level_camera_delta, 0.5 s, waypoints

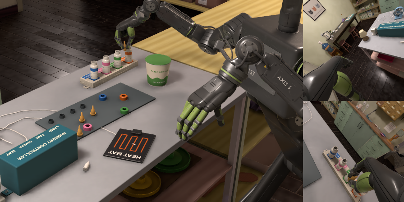R -82 841 2000, -1 100 -1, -97 -1 23, 4, tips 15 36 124, 24 53 125, 6 58 126, -10 43 55, -22 42 51. L 147 654 1060, 0 100 0, 90 0 43, 96, tips 15 12 123, 21 -106 124, 4 -106 125, -13 -107 122, -28 -104 102. Base. Camera 1840, 2 48 88, 100 -4 0

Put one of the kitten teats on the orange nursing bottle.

R513499590501517500496t502510497i499495498m499493497r500500500l501500500 L500500500500500500500 B500500500
